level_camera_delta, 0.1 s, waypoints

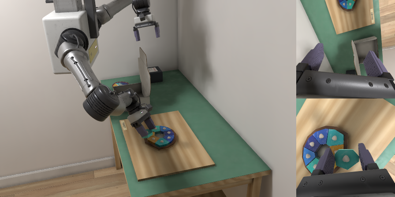R -43 772 1207, 49 82 -31, -54 0 -84, 56. L -25 421 1521, 12 96 -25, -96 18 23, 94. Base. Camera 877, -2 45 89, 100 5 0

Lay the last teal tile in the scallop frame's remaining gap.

R520500520500462500492 L499501500 B500500500
